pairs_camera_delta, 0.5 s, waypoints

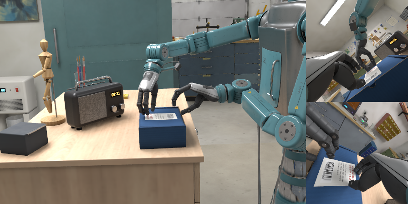R -13 28 1234, 4 97 25, -49 24 -84, 31, tips 15 24 125, 21 70 125, 4 71 126. L 94 16 1201, -73 67 16, 68 69 25, 32, tips 15 -23 124, 21 -70 125, 4 -70 125. Base. Camera 439, -4 -97 -25

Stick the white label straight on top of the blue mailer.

R: position x=+45 y=+7 z=-10 grip=+1 thumb thumb_x=+0 thumb_y=-1 thumb_z=+0 index index_x=+0 index_y=+1 index_z=+0 middle middle_x=+0 middle_y=+1 middle_z=-1 | L: position x=-6 y=+9 z=-108 rotation rx=-1.8 ry=+9.7 rz=-10.2 grip=+9 thumb thumb_x=+0 thumb_y=+4 thumb_z=+0 index index_x=+0 index_y=-4 index_z=+0 middle middle_x=+0 middle_y=-4 middle_z=+0 | base forward=+0 left=+0 turn_left=+0.0
